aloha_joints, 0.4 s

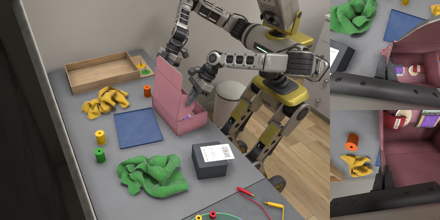R joints 127 45 -124 107 -94 55 50, 537 -194 172, 54 9 -83, -21 98 -3, 2. L joints 121 20 -115 97 -94 60 68, 537 35 173, 54 -9 -84, -20 -98 -3, 2. Torso joints 321. Base. Camera 1060 784 897, -37 -67 -64, -87 50 -2
[2.114, 0.344, -2.008, 1.701, -1.648, 1.042, 1.191, 0.02, 2.219, 0.793, -2.165, 1.866, -1.638, 0.958, 0.873, 0.02, 0.321, 0.000, 0.000, 0.000]

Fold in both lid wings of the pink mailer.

[2.154, 0.255, -2.078, 1.861, -1.935, 1.118, 1.749, 0.03, 2.191, 0.804, -2.170, 2.082, -2.054, 1.037, 1.456, 0.03, 0.319, 0.000, 0.000, 0.000]
